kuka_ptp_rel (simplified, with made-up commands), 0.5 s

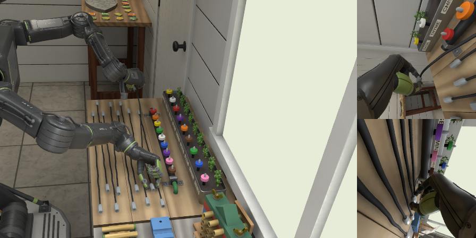R joints 83 48 -112 96 19 -80 50, 561 -394 13, 5 -79 -61, 100 6 0, 8, tips 15 31 124, 15 63 126, 6 44 74, -9 40 65, -21 39 60. L joints 97 13 -112 87 49 -101 72, 566 148 100, -1 64 -76, -98 -16 -11, 2, tips 15 -35 124, 16 -60 125, 6 -45 63, -10 -43 56, -22 -42 51. Torso joints 393. Base. Camera 342 -1418 936, 23 82 -53, 97 -22 9

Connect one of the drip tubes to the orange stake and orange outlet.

R: PTP_REL {A1 0.20, A2 0.19, A3 0.08, A4 0.36, A5 0.07, A6 -0.21, A7 -0.14}
R: GRIP(0.0)
R: SET_thumb({thumb_x 0.8, thumb_y 12.9, thumb_z -1.9})
R: SET_index({index_x 2.4, index_y -13.1, index_z -1.7})
R: SET_middle({middle_x 0.0, middle_y 0.1, middle_z -1.0})
R: SET_little({little_x -0.2, little_y 0.0, little_z -1.1})
L: PTP_REL {A1 0.04, A2 0.06, A3 0.01, A4 0.17, A5 0.00, A6 -0.08, A7 0.08}
L: GRIP(0.0)
